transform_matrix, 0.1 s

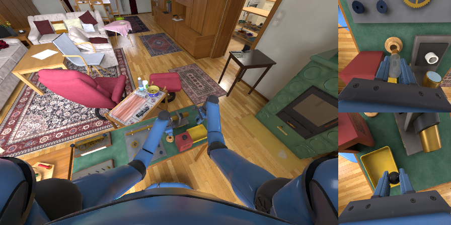R 592 -227 126, -4 22 -97, 98 20 0, 26. L 504 -10 99, 3 -17 -98, 98 19 0, 27. Base. Camera 105 0 868, 61 0 -79, 0 -100 0
right matrix: -0.196 0.980 -0.045 0.592 0.955 0.201 0.220 -0.227 0.225 0.000 -0.974 0.126; gripper: 0.026
left matrix: -0.185 0.982 0.031 0.504 0.967 0.187 -0.172 -0.010 -0.174 -0.001 -0.985 0.099; gripper: 0.027
base: 0.000 0.000 0.000

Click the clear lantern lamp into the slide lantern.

right matrix: -0.217 0.976 -0.023 0.586 0.969 0.218 0.117 -0.248 0.119 0.003 -0.993 0.123; gripper: 0.000
left matrix: -0.244 0.969 0.041 0.542 0.954 0.247 -0.169 -0.002 -0.174 -0.002 -0.985 0.117; gripper: 0.000
